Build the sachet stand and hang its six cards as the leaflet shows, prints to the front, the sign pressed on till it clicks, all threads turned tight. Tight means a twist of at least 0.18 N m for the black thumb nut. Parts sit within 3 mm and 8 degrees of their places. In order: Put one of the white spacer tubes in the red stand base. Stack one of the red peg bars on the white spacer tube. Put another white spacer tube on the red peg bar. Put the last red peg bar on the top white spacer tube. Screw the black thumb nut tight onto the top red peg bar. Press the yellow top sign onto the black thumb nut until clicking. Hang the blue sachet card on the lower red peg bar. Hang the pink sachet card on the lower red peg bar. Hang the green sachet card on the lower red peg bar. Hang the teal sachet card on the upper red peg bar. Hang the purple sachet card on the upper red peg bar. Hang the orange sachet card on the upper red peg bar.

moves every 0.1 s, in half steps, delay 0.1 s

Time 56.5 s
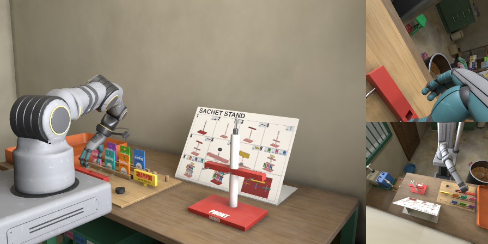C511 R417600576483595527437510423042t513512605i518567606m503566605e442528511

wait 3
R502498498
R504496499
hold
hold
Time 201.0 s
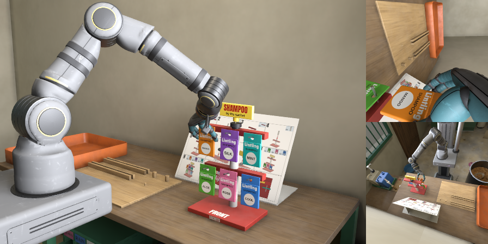C511 R521560516544576548425501567051t513507605i518573605m504569605e455483473

R505504505
hold
hold
hold
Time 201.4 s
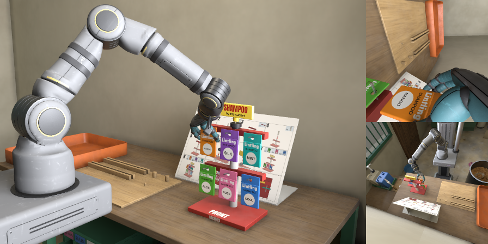C511 R522561517544576548426501567051t513507605i518573605m504569605e456483473

hold
Rt500505500i500496500
Rt500501500i500499500
R500500502t500499500i500501500m500501500
Rt500498500i500502500m500502500
Rt500498500i500502500m500503500
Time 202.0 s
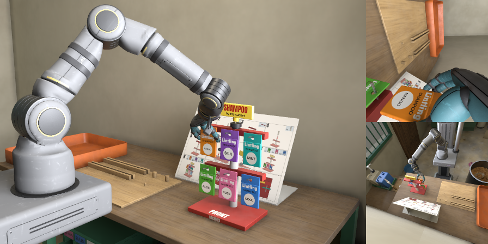C511 R522561517544576548426501567054t513506605i518575605m504569605e456483473

Rt500497500i500503500m500504500
Rt500496500i500503500m500507500
Ri499501500m500506500
hold
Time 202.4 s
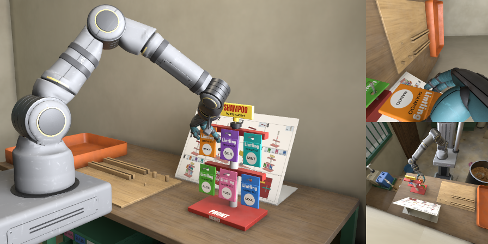C511 R522561517544576548426501567062t513502605i518578605m504576605e456483473

hold
hold
R498498502
hold
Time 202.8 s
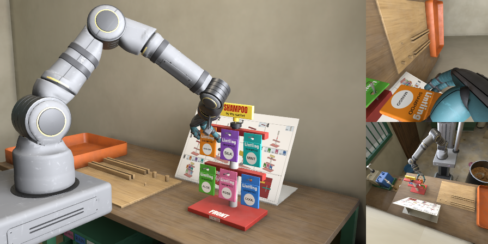C511 R522561517544576548426501567063t513501605i518578605m504577605e456483473

hold
hold
hold
R491486493
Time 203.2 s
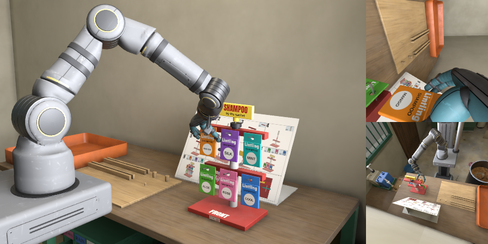C511 R522561517544576548426501567063t513501605i518578605m504577605e456483473

R480470483
R472454472
R471448462
R486448439502498500500
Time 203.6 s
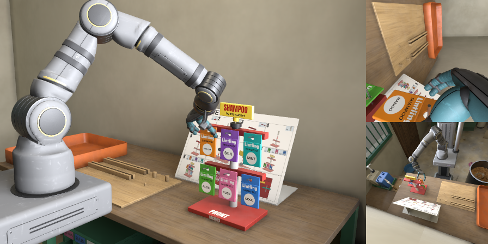C511 R518554513544576548426501567064t513501605i518578605m504577605e451478469

R505450418502496500500
R520454400502494500500
R527456391502494500500
R527458391502494500500
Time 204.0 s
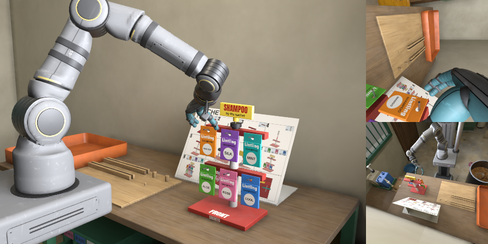C511 R520546498543575550424500565064t513501605i517578605m504577605e450477464

R524460398502494498500
R519468420
R514478441
R511488467502498500500
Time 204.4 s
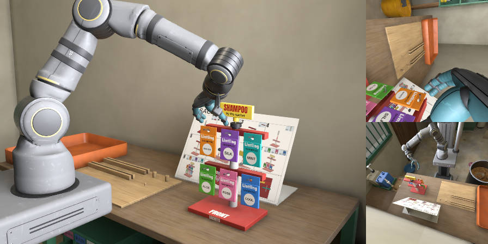C511 R523540483542574552422500563064t513501605i518578605m504577605e454478461

R506494485
hold
hold
hold
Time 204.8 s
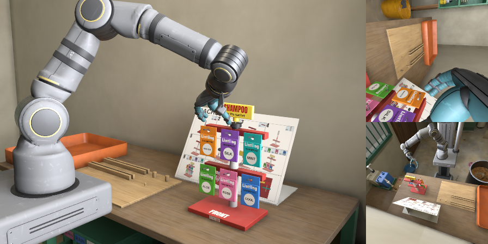C511 R524540481541574553422499562064t513501605i518578605m504577605e455478460

hold
hold
hold
hold
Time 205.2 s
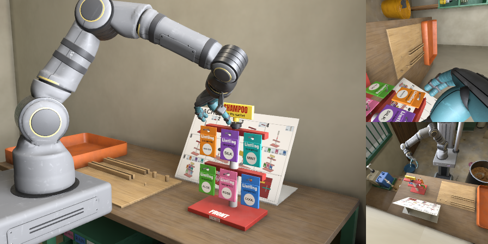C511 R524540481541574553422499562064t513501605i518578605m504577605e455478460

hold
hold
hold
hold
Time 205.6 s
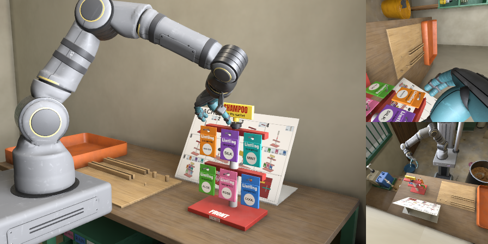C511 R524540481541574553422499562064t513501605i518578605m504577605e455478460

done
